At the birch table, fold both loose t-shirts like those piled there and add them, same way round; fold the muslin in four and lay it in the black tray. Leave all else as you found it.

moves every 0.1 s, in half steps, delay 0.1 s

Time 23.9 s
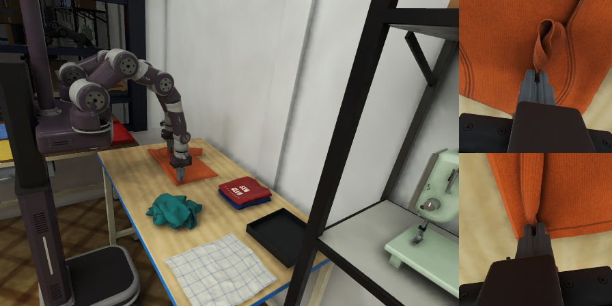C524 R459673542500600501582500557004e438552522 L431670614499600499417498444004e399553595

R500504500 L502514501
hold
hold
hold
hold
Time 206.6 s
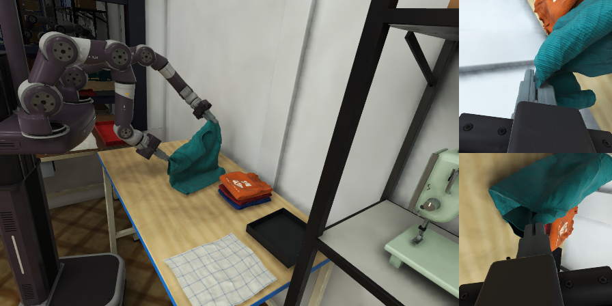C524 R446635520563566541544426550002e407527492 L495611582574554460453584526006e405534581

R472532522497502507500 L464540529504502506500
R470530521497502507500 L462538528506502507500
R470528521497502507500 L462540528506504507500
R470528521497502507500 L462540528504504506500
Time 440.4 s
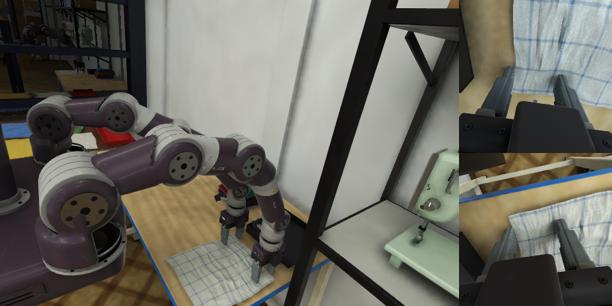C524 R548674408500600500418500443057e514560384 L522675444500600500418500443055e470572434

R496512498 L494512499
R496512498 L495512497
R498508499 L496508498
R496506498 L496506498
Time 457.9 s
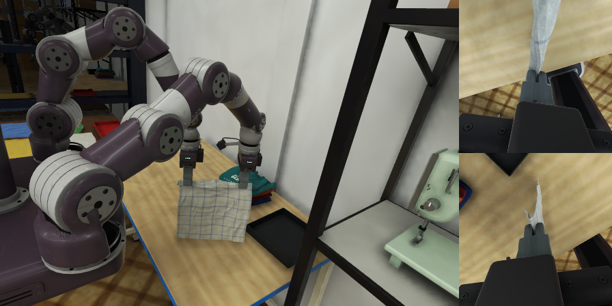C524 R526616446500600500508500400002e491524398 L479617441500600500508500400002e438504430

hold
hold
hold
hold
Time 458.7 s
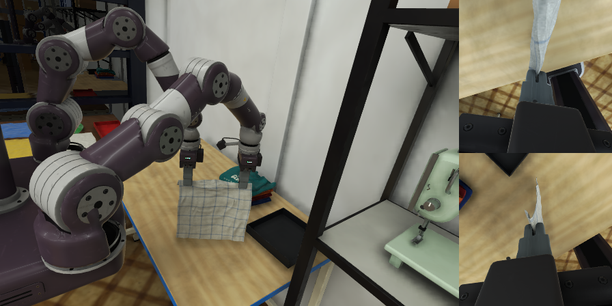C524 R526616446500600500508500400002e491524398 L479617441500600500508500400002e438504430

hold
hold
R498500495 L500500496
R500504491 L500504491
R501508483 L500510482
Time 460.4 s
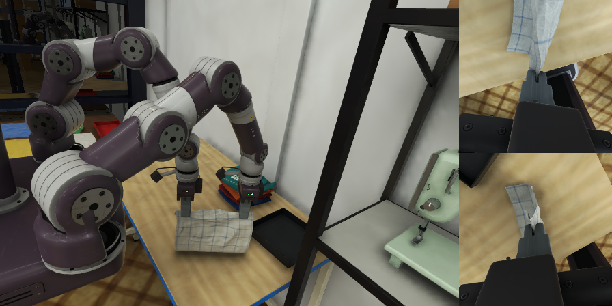C524 R527633425500600500508500400002e496522392 L481634421500600501508501400002e448513420

R501524465 L502524463
R501524461 L503524461
R500524458 L502524459498500499500
R500522458 L501522456
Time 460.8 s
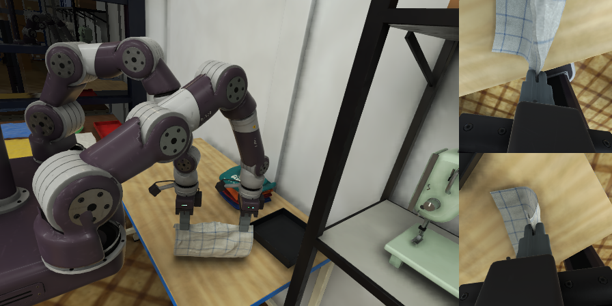C524 R528639417500600500508500400002e499524390 L482640413500600501508501400002e452518415

R500522458 L501522456
R502522459 L502524459
R502524463 L501526465
R500526471 L502526472
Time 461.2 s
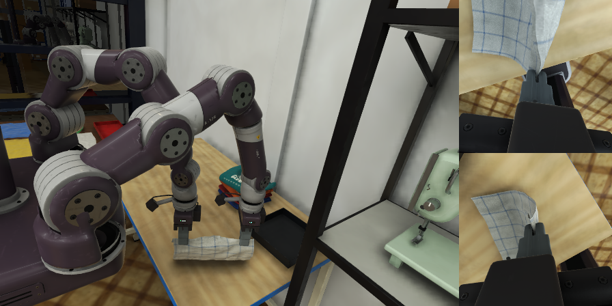C524 R529644408500600500508500400002e503525387 L482645403500600501508501400002e454523409

R500528482 L499528479
R498530495 L498530495
R497532507 L496532509
R496524518 L496524518
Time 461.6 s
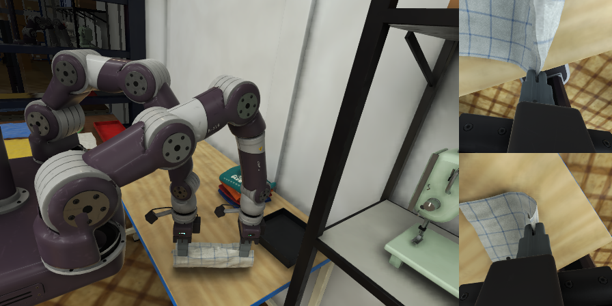C524 R529651405499600500508500400002e506530386 L483652400500600500508500400002e457529406

R495514524 L495514524
R495504520 L497504521
R494500513 L496500514
R497498507
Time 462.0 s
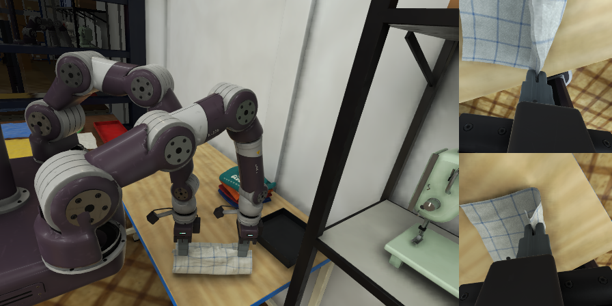C524 R529655409500600500508500400002e506534389 L482655405500600500508500400002e459532408

hold
L497498501
hold
hold
hold
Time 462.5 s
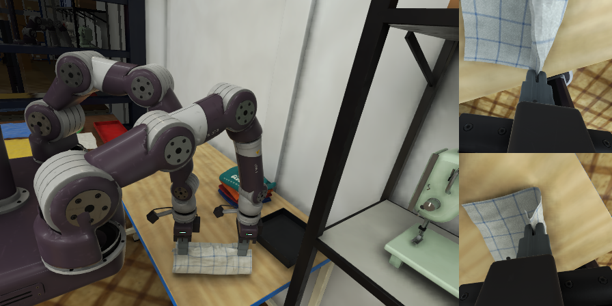C524 R529655410500600500508500400002e506534390 L482655405500600500508500400002e459532409

hold
R497498501
L497498501
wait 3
R497500505 L497502505
R497504512 L497506512
R495510520 L495512520
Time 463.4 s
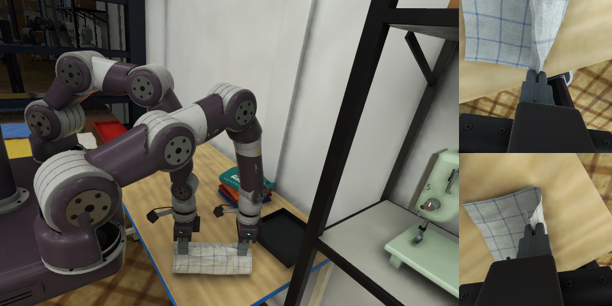C524 R529655411500600500508500400002e506535390 L482655406500600500508500400002e459532409

R494516526 L495516524
R496518527 L496518527
R496518527 L495518529
R496520527 L496520527
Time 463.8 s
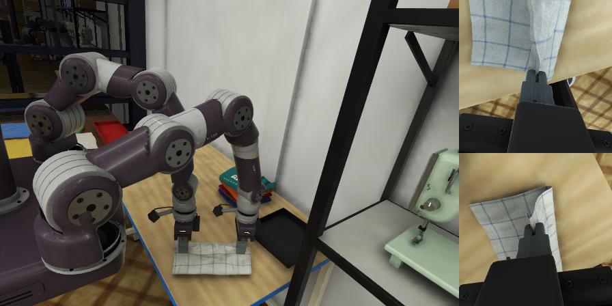C524 R528658416500600500508500400002e505539393 L482659411500600500508500400002e460535413

R494520526 L496520527
R497520525 L494520526
R495520524 L497522525
R496520522 L498522523
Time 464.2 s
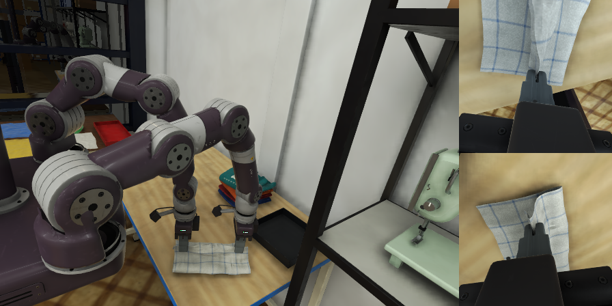C524 R528664422499600500508500400002e503547398 L481665418500600500508500400002e462540419

R498522523 L496522522
R496524522 L496524522
R495522520 L497522521
R498516514 L497516516
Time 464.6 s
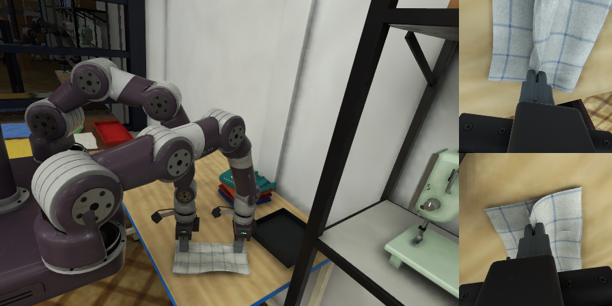C524 R527669427499600500508500400002e503552400 L481670422500600500508500400002e463544422

R498510510 L498510510
R498506504 L496506503
hold
R498498499 L498498499
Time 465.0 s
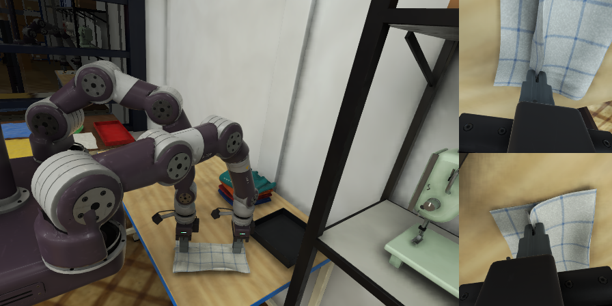C524 R527672430500600500508500400002e502556401 L480673425500600500508500400002e464547424

hold
hold
R498506499 L500506500
R497516501 L499516502
R497518501 L497518501
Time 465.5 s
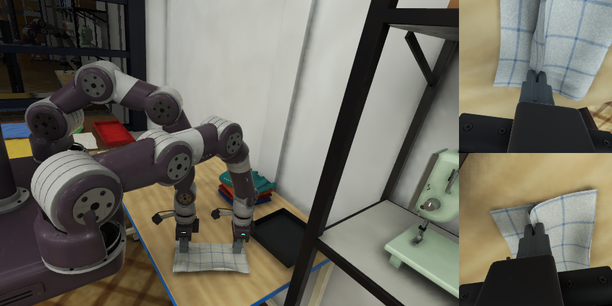C524 R527672430500600500508500400002e502557401 L480673425500600500508500400002e464548424

R498514499 L498514499
R498508499 L498510499
R498506499501500498500 L498506499
L498506499
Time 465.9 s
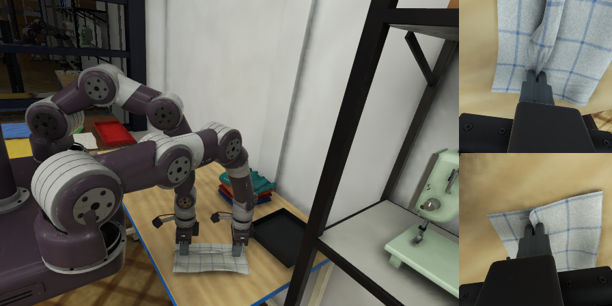C524 R527676430500600500508500400002e502560401 L481676425500600500508500400002e464551424

R498504499500500500511 L497506501500500500511
R498504504 L497506505
R498504510500500500512 L496506509500500500507
R498504510 L496506509
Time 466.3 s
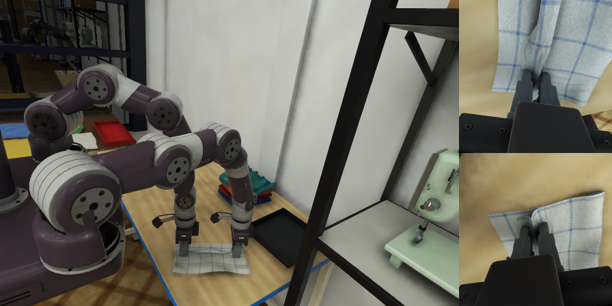C524 R527676430500600500508500400013e502560401 L481676425501600500508500400012e465551424

R498504508499500502505 L496506509500500500506
R497504507 L496506509
R497504505500500500506 L497506507500500500505
R497504505 L497506507
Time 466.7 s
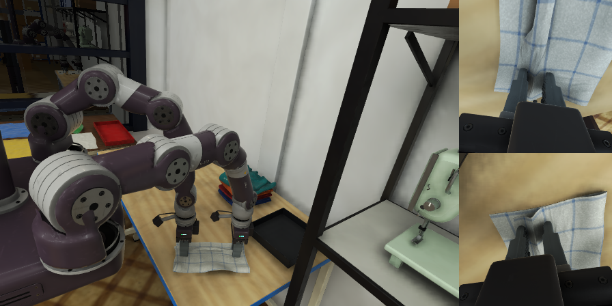C524 R527676432500600500508500400023e501562401 L481676427500600500508500400023e464551426

R497504505500500500505 L495506506500500500506
R497504505 L495506506
R497504505500500500506 L496506509500500500505
R497504505 L496506509
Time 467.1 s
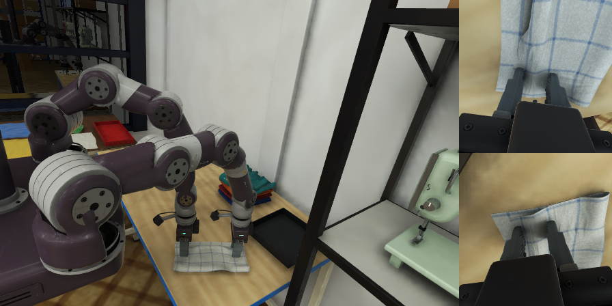C524 R527676433500600500508500400032e501562402 L481676428500600500508500400032e464551427

R497504505500500500505 L495506506500500500506
R497504505 L495506506
R497504507500500500506 L496506509500500500507
R497504507 L496506509
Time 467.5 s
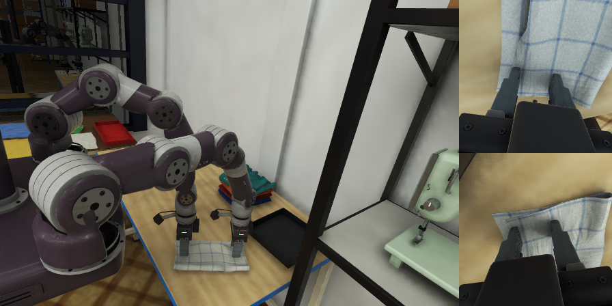C524 R527676434500600501508500400042e500563402 L480676429500600500508500400041e464551428

R497504505
R498504504 L496506505
L496506503
hold
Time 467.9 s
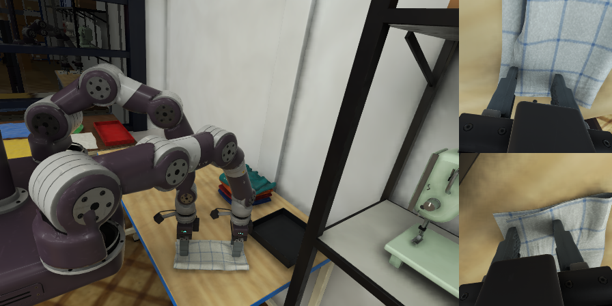C524 R526676435500600501508501400047e500563403 L480676431500600500508500400047e464551429

hold
R497498501 L497500501
R497490501 L497492501
R499476502 L497478501
R498464499500498500500 L496466498500502500500
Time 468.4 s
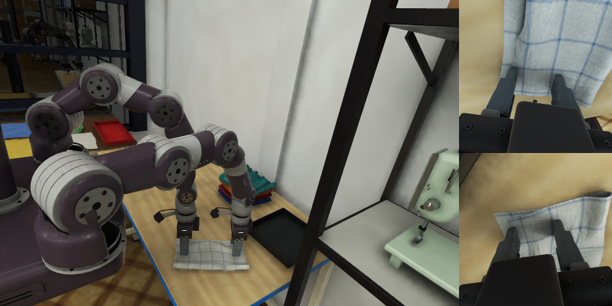C524 R526675436500600500508500400048e500562403 L480675431500600500508500400048e464550429

R496466494500488500500 L496468498500512500500
R497474492500478500503 L499474502500522500500
R499480488500474500500 L501480507502528501500
R498482481500472500500 L503482512502530501503
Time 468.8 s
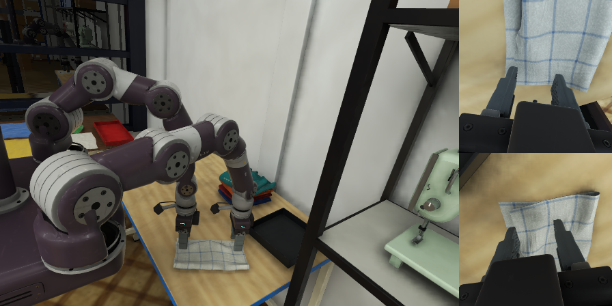C524 R526668434500600501519501402051e500555402 L480669431500600500497500400048e462544429

R497484474499470502500 L504484515500530500500
R496486471500470500500 L506486516500528500500
R494488471500470500500 L506488516500530500500
R492490470498470499500 L506490516500530500500
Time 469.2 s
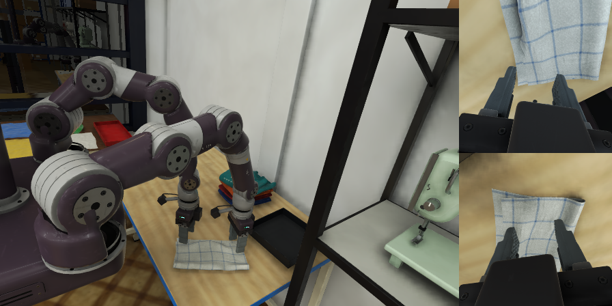C524 R526665429500600501541501409051e501549400 L482666435500600500474500404051e462542431

R490492469498470499503 L507492517501530498500
R490492471500470500500 L510492516503530499503
R488494474499470502500 L511494514502530501500
R486496478500470500500 L512498512500528500500
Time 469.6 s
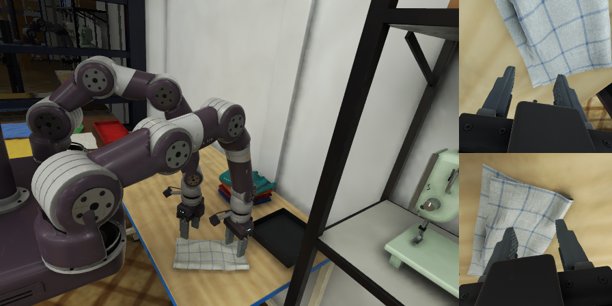C524 R524663423500600501562500421054e502545398 L484664438500600500452500412054e461541433

R483498481500470500500 L513498510500528500500
R481498480500472500500 L514498509500530500500
R477500478500472500500 L515498510500530500500
R477498478500470500503 L515498510502530501500
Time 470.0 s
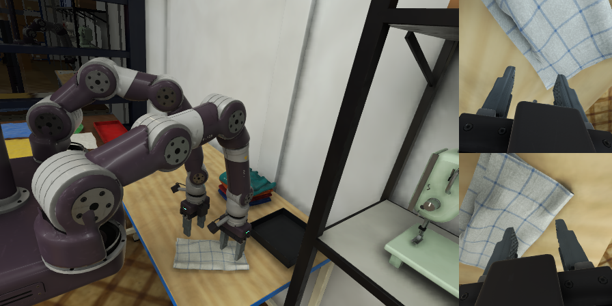C524 R520663418500600501578500437054e502542397 L487664441500600499433500426054e462541435

R477498478500470500500 L518500509503530499500
R475498479500470500500 L519500507501528498503
R475500479498470499500 L519498507500528500500
R476500480498470499500 L517498506500530500500
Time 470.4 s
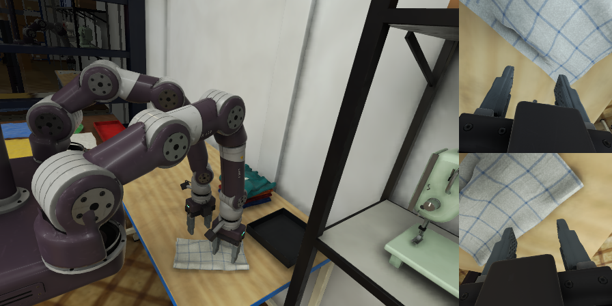C524 R515663414500600501590500457057e501540397 L492664443500600500418500443057e463543436

R479498483499472502500 L515498505500530500500
R482498487500472500500 L516498503501530498500
R485500490503470499500 L516500499498528499500
R483502499506470501500 L516502494495528497500
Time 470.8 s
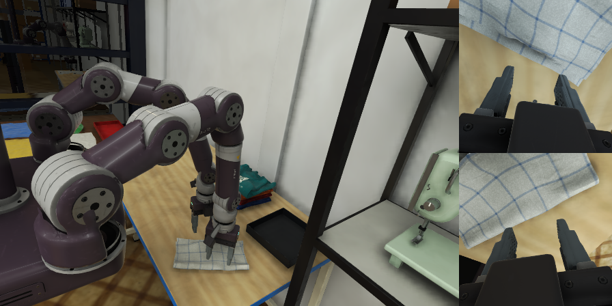C524 R511664410500600501598500479057e500539397 L496664444500600500407500464057e464545436

R480504508508472502500 L519504489493528497500
R478508514507474499500 L518508484492526498500
R480508515507478499500 L518508482494522499500
R482508514506482501500 L512508484495518497500
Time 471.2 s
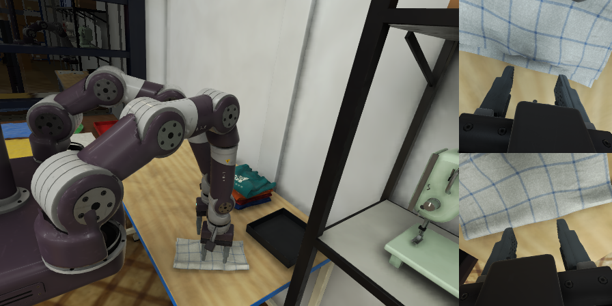C524 R507665413500600506600500499057e498540397 L500666441500600494401499484057e465548436

R487504509504488500500 L508504488496512498500
R491502505503492499500 L503502493498506499500
R495500502502496501500 L502500496
hold
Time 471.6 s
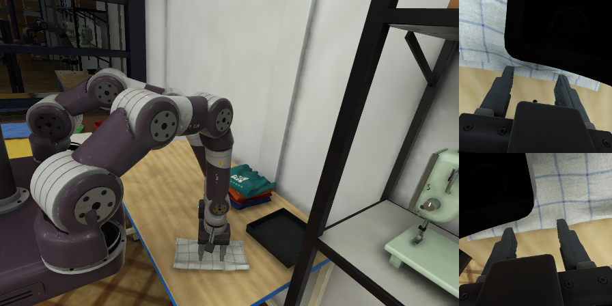C524 R505666415499600508600500508057e494542396 L502667439500600491400500492057e466550436

hold
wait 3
R499500497
hold
hold
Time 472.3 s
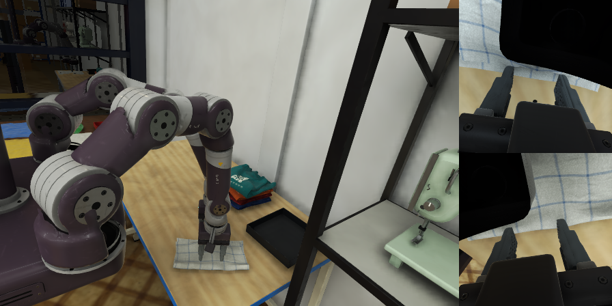C524 R505667415499600509600501508057e494542395 L502667439501600491400500491057e466550436

hold
R503508495503500499509 L499508493498500499509
R504520491504500500500 L499518488496500500500
R503526493 L500524491
R499526497 L500528496
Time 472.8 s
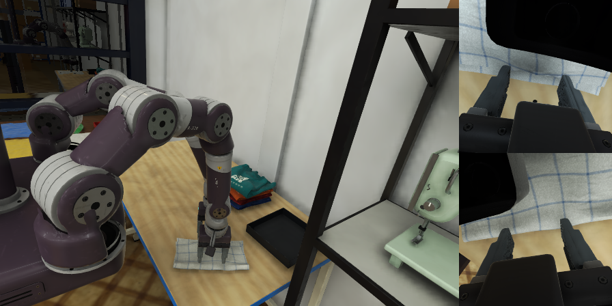C524 R506669414499599510600500508066e494545393 L502670438500599490400500491066e466552435

R498526499 L498528499
R496524498 L497522501
R498516499 L497516501
R498510499 L498510499
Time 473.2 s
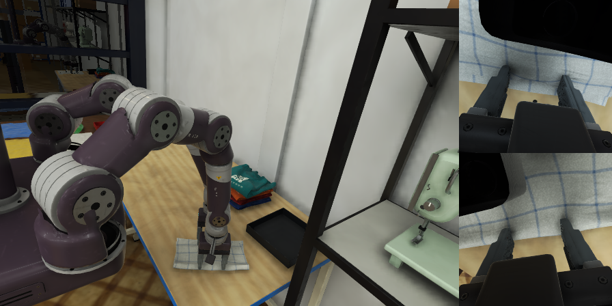C524 R506675413498599510600501508066e495551393 L502676437500599489400499491066e467558435

L498506499501500498497
R498506499 L498506499501502498490
R498506499499500502494 L500506500498500499496
L500506500498500499504
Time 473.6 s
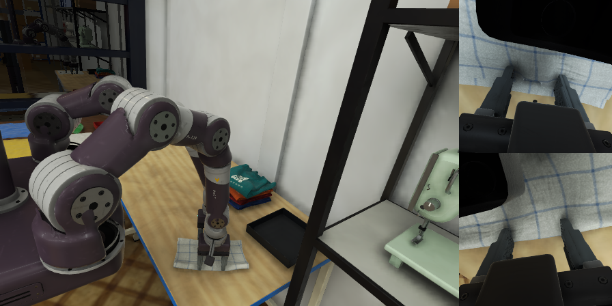C524 R506676414500599511600499508066e494552393 L502676437500599490400500492057e467559435

L498506499
hold
R496506498501500503495 L498506499501500498494
hold
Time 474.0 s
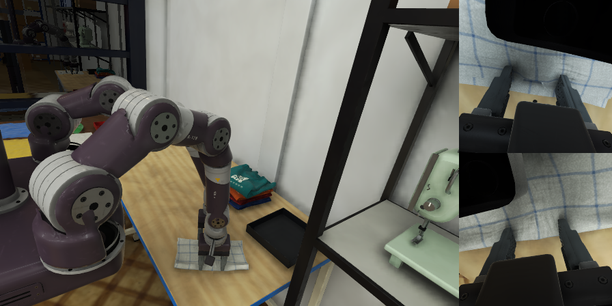C524 R506676414500599510600499508060e495552393 L502676437500599489400499492061e467559436

hold
hold
R496506498499500502495 L498506499499500497495
hold
